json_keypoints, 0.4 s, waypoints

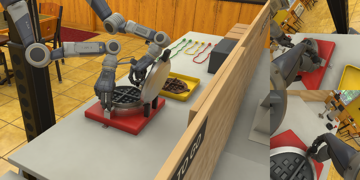R 497 -126 900, 0 0 -100, 27 -96 0, 24, tips 14 27 124, 24 67 125, 5 66 125, -10 43 56, -22 42 51. L 499 131 901, 0 0 -100, 62 79 0, 24, tips 15 -28 124, 24 -66 126, 6 -67 125, -10 -43 56, -22 -42 51. Base. Camera 1051 -922 1484, -42 78 -47, 87 49 3
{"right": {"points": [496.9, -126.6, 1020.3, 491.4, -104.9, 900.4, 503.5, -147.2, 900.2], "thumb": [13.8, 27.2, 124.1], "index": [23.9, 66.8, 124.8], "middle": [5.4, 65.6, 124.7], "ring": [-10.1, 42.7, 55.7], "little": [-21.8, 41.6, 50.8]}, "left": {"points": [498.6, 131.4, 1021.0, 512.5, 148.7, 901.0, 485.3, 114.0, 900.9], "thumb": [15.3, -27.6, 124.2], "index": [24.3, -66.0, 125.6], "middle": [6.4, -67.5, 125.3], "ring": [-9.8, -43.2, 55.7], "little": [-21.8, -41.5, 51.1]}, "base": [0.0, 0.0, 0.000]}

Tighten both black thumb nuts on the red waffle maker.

{"right": {"points": [499.6, -125.6, 1020.2, 486.2, -102.6, 900.3, 512.6, -148.9, 900.2], "thumb": [14.3, 22.7, 124.2], "index": [23.8, 73.2, 124.9], "middle": [5.2, 70.9, 125.0], "ring": [-10.6, 42.1, 56.2], "little": [-21.1, 40.7, 51.6]}, "left": {"points": [500.1, 130.3, 1019.5, 511.0, 155.1, 899.6, 489.3, 106.5, 899.4], "thumb": [15.6, -22.5, 124.2], "index": [24.8, -71.0, 125.8], "middle": [6.4, -72.3, 125.4], "ring": [-9.9, -43.4, 55.6], "little": [-21.4, -41.5, 51.1]}}
